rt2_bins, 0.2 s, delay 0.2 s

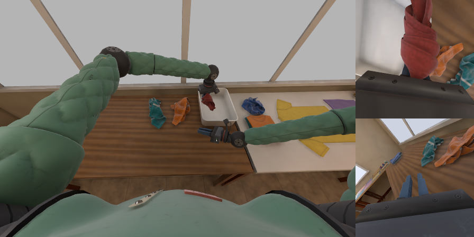R 514 -140 185, 41 88 -23, 79 -47 -40, 15. L 775 -201 194, -1 0 -100, -24 97 0, 14. Base. Head 0 52. Camera 140 -7 793, 61 0 -79, 0 -100 0

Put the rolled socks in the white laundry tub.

0 128 128 128 128 128 128 219 140 112 119 128 128 113 232 128 128 128 128 128
